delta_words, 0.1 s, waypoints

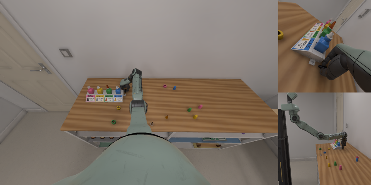R -144 739 644, 0 100 1, -98 0 20, 2, tips 20 40 148, 22 69 150, 8 53 79, -13 49 71. Base. Head 5 50. Camera 758, 0 77 64, 100 0 0

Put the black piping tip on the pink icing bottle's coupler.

R tipaway 0 close 2t502515496i502486495m500501497r500501497 B500500500 E501500
